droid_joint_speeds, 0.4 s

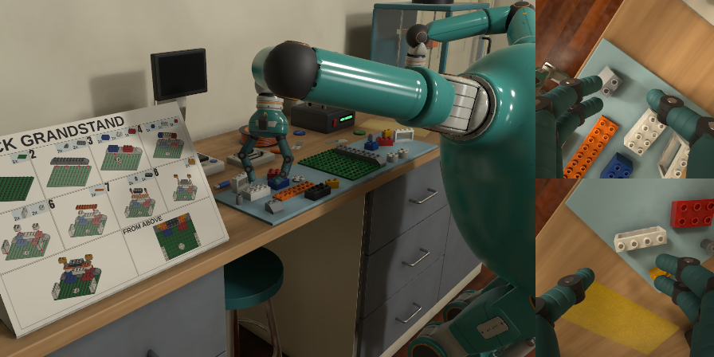R joints 137 95 -108 119 106 -78 -1, 443 -310 101, 0 0 -100, 66 75 0, 57, tips 0 -38 146, 12 37 146, -12 36 147. L joints 118 97 -90 119 -83 97 78, 407 391 87, -15 26 -95, 85 53 1, 41, tips 0 30 145, 12 -29 147, -12 -29 146. Torso joints 375. Base. Camera -320 1129 494, 65 -67 -37, -72 -70 0

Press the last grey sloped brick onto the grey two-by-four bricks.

[-0.01, 0.00, 0.00, 0.00, 0.00, 0.01, 0.00, 0.54, 0.000, 0.000, 0.000, 0.000, 0.000, 0.000, 0.000, 0.000, 0.000, 0.02, -0.07, -0.16, -0.37, 0.32, -0.06, 0.96, 0.67, 0.000, 0.000, 0.000, 0.000, 0.000, 0.000, 0.000, 0.000, 0.000, 0.002, 0.000, 0.000, 0.000]
